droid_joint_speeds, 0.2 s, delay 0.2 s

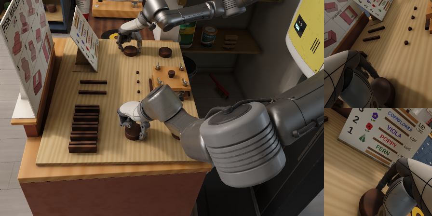R joints 15 47 -29 100 24 -61 44, 625 -403 32, -1 0 -100, 99 -11 -1, 41, tips 11 4 134, 17 73 134, 7 49 68, -11 47 60. L joints 69 45 -110 105 13 -34 84, 579 61 31, 0 0 -100, -76 65 0, 37, tips 12 -11 134, 18 -80 135, 7 -49 67, -11 -46 60. Torso joints 821. Base. Camera 580 687 735, -10 -72 -69, -99 3 11

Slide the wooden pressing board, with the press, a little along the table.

[0.00, 0.00, -0.01, 0.00, -0.02, -0.01, 0.00, 0.76, -0.002, -0.006, 0.000, -0.003, 0.005, 0.000, 0.000, 0.000, 0.000, 0.000, 0.000, 0.000, 0.00, 0.00, 0.00, 0.01, 0.00, -0.01, 0.00, 0.79, 0.000, 0.000, 0.000, 0.000, -0.005, 0.002, 0.000, 0.000, 0.000, 0.000, 0.000, 0.000, 0.000, 0.000, 0.000, 0.00]
